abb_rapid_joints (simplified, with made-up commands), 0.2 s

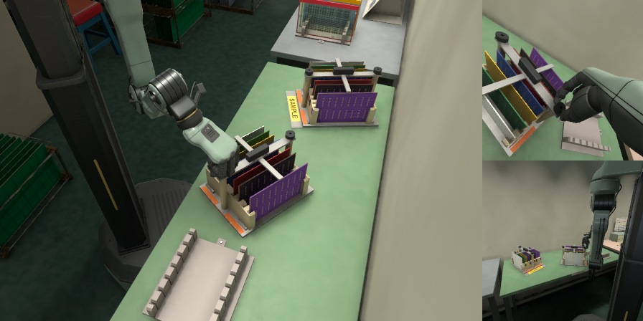R joints 80 2 131 17 -99 -21, 232 -408 181, 0 0 -100, 63 -77 0, 0, tips 4 42 149, 35 68 151, 8 54 84, -13 51 75. Torso joints 675. Base. Camera 91 -1026 901, 20 65 -73, 95 -31 -1
MoveAbsJ [79.8,2.4,130.8,17.3,-99.2,-21.0], v10, fine, tool0;
g_MoveTo 0.2;
Set_thumb [3.9,41.6,148.9];
Set_index [35.0,67.9,150.6];
Set_middle [8.2,54.0,84.1];
Set_ring [-13.4,50.9,74.6];
Set_torso [675.1];
Set_base [0.0,0.0,0.0];

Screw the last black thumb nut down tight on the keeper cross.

MoveAbsJ [79.7,2.3,130.8,17.2,-99.2,-20.9], v10, fine, tool0;
g_MoveTo 0.0;
Set_thumb [19.9,51.6,147.0];
Set_index [28.2,56.6,145.3];
Set_middle [8.2,54.0,83.3];
Set_ring [-13.4,50.9,73.8];
Set_base [0.1,0.0,0.0];
